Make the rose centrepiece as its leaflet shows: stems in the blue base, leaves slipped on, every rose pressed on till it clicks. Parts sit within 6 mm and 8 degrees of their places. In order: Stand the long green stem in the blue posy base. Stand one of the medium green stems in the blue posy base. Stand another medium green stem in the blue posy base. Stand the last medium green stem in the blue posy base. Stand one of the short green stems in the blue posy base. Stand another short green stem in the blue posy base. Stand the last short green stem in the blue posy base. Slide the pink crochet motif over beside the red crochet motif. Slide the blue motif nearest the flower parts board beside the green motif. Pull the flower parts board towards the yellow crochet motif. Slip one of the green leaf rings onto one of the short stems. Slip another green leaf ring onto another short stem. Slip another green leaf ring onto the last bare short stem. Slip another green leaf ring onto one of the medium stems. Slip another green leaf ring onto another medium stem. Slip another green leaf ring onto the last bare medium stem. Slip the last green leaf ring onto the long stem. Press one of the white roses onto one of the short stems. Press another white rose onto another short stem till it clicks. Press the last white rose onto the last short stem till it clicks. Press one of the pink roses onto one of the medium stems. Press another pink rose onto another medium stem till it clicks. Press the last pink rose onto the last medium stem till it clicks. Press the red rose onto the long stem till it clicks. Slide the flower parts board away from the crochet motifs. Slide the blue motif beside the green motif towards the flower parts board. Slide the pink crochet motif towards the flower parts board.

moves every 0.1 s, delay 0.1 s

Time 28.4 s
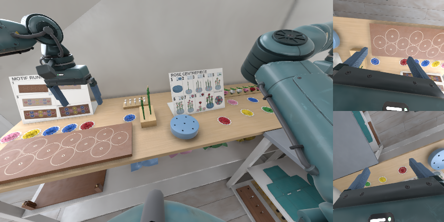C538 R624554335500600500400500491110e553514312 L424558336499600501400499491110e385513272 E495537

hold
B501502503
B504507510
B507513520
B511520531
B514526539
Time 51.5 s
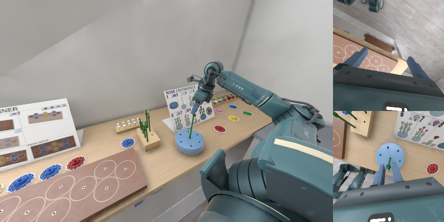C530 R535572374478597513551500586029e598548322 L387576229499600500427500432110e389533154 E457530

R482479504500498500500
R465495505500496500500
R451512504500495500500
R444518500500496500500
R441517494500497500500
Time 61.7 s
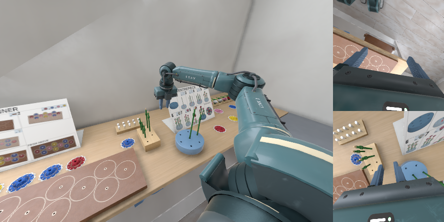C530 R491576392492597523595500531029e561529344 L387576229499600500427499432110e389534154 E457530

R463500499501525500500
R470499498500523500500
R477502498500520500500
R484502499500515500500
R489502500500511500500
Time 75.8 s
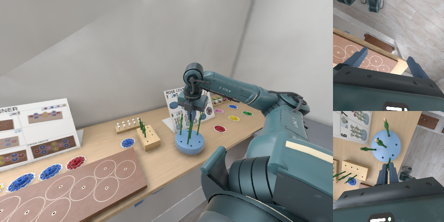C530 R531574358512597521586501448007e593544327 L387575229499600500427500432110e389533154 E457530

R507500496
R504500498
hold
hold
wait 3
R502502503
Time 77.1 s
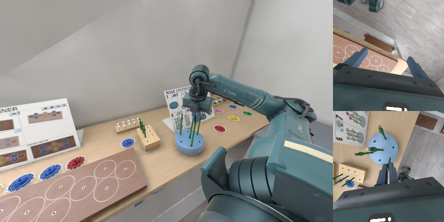C530 R535576360511597520586501448007e595546325 L387575229499600500427500432110e389533154 E457530

R500506501
R500509500
R500512500
R500514500
R500515500
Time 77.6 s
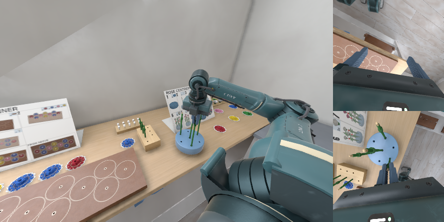C530 R535580360512597520586500448007e596547324 L387575229499600500427500432110e389533154 E457530

R500514500
R499511500
R500508500
hold
L500500500
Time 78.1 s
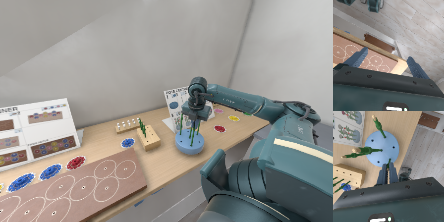C530 R535586360512597520586501448007e597548323 L387576229499600500427500432110e389533155 E457530

R500503500
hold
R500503500500500500510
R500503500500500500507
hold
hold
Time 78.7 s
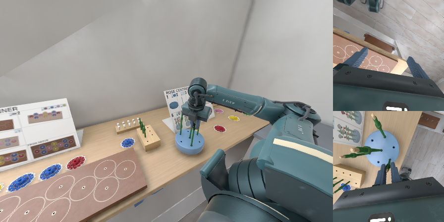C530 R535586360512597520586501448014e597548323 L387575229499600500427500432110e389534154 E457530

R500498500500500500515
R500492500
R499484499
R496477499500495500500
R492475501501489500500
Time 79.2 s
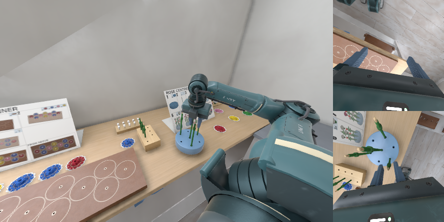C530 R534582360512597521586501449029e596548324 L387575229499600500427500432110e389533154 E457530

R487482503501480499500
R483491505501474499500
R479497508502471500500
R475501509502471500500
R466507512502474500500
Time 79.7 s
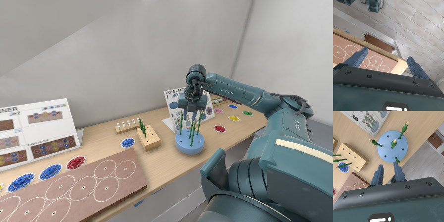C530 R526575362502597526599501490029e593544327 L387575229499600500427500432110e389533154 E457530

R456512516503478500500e478480517
R448515518504486500500e469471522
R445515518504495501500
R443515517503503501500
R443513516503510501500
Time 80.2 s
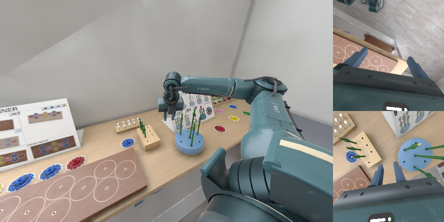C530 R497583372495595531599500515029e573530340 L387576229499600500427499432110e389534154 E457530

R445511514503518501500
R451509511503525501500
R460507507503526501500
R470506505502524501500
R480504503501519500500e466495500
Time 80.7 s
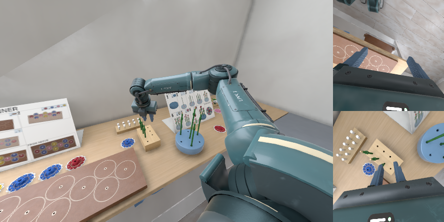C530 R473588377508594534597500476029e542524346 L387576229499600500427499432110e389533154 E457530

R486503502501514500500
R491502502501510500500
R494502502500506500500
R496501501500504500500
R497501500
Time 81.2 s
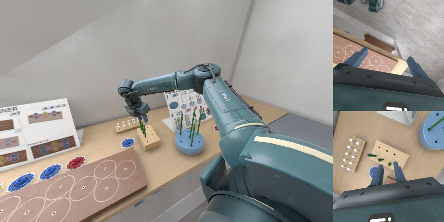C530 R468589378515593533592500460029e533523346 L387576229499600500427499432110e389533154 E457530

R498500500501501500500
hold
hold
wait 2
R501504500
R501509499
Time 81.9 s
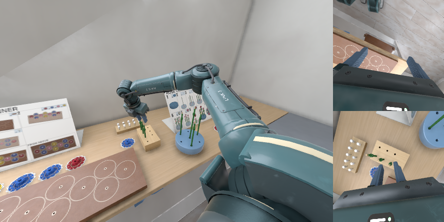C530 R468589378515593533591500458029e532524346 L387576229499600500427500432110e389533154 E457530

R501514499
R500517500
R500519500
R500518500
R500514500
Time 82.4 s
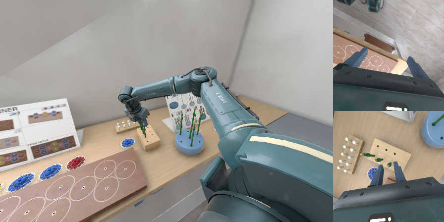C530 R468598377515593533591500458029e531527347 L387576229499600500427500432110e389534154 E457530

R500511500
R500507500
R500503500
hold
R500500500500501500472
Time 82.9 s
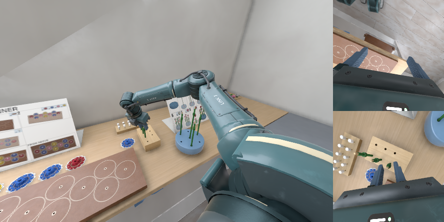C530 R468602377515593533591500458029e531529347 L387576229499600500427500432110e389534154 E457530

hold
hold
hold
hold
hold
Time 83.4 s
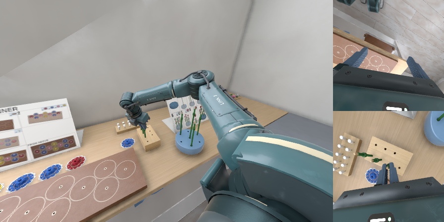C530 R468602377515593533591500457007e530529347 L387576229499600500427500432110e389534154 E457530

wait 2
R500493500
R500485500
R500475499
R502469499
R514469496
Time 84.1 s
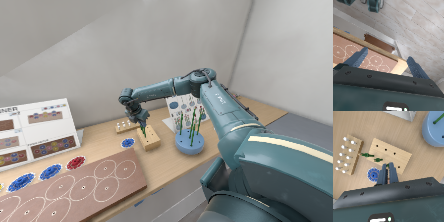C530 R468594377515593533591500458007e532525346 L387576229499600500427500432110e389533154 E457530

R529473493500501500500
R544484490500503500500e544493497
R554494487499504500500e553500495
R559501485499504500500e557507492
R559503486499504499500e556513489
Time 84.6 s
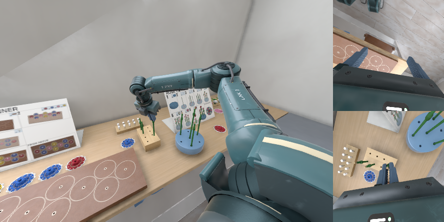C530 R489584372516593533589501454007e557524344 L387576229499600500427500432110e389534154 E457530

R554503487500504499500e553516486
R549503488500503499500
R539503490500503499500
R530504493
R521503496
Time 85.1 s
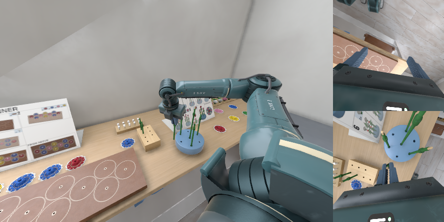C530 R514586366518593532586501449007e579533337 L387576229499600500427500432110e389534154 E457530

R515502497499501500500
R509501498
R505501499
hold
hold
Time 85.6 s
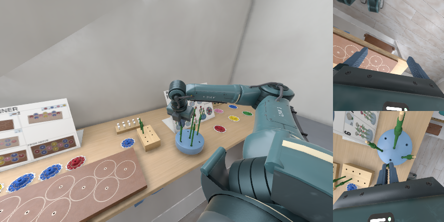C530 R520586365518593531586500448007e584536334 L387576229499600500427500432110e389534154 E457530

hold
R500500500
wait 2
R502501502
R504503504
R504504505
R503504505500500501500
R502503503
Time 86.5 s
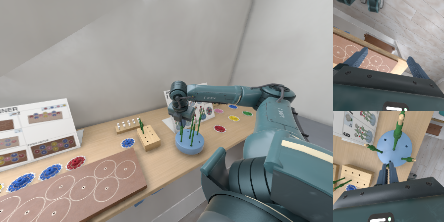C530 R521588366518593531586500448007e585538334 L387576229499600500427500432110e389534154 E457530

R501503501
R500506500
R500510500
R500512500
R500514500499500500500
